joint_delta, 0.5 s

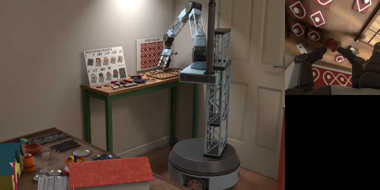R joints 67 39 24 100 -16 44 -121, 524 -507 55, 6 3 -100, 9 100 4, 33, tips 0 -30 175, 30 124 158, 0 26 178, -30 124 157. Torso joints 474. Base. Camera -699 3164 770, 36 -90 -25, -93 -37 0

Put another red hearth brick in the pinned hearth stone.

R519527547469432568300494t500502500i500500500m500497499r500500501 B500500500
